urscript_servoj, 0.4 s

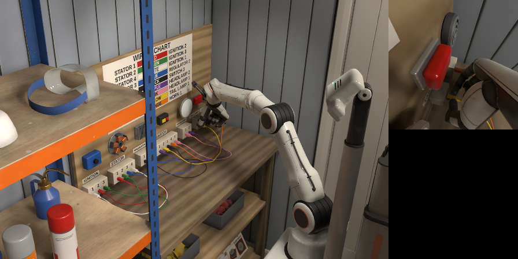R joints 26 35 65 -38 62 71, 762 -372 48, 42 16 -89, -7 -98 -20, 0, tips 23 51 154, 27 81 157, 9 64 89, -14 61 80, -31 60 72. Torso joints 277. Base. Camera -291 1284 1011, 50 -74 -45, -83 -56 1
servoj([0.4454, 0.6101, 1.1347, -0.6641, 1.0818, 1.2385])
rq_move(255)
set_thumb([0.023, 0.051, 0.154])
set_index([0.027, 0.081, 0.157])
set_middle([0.009, 0.064, 0.089])
set_ring([-0.014, 0.061, 0.080])
set_little([-0.031, 0.060, 0.072])
set_torso([0.277])
set_base([0.000, 0.000, 0.0000])

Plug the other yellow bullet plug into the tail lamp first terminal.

servoj([0.4457, 0.6094, 1.1368, -0.6635, 1.0798, 1.2393])
rq_move(237)
set_thumb([0.023, 0.044, 0.154])
set_index([0.025, 0.088, 0.156])
set_middle([0.009, 0.063, 0.097])
set_ring([-0.014, 0.058, 0.089])
set_little([-0.031, 0.058, 0.076])
set_base([0.000, 0.000, 0.0002])
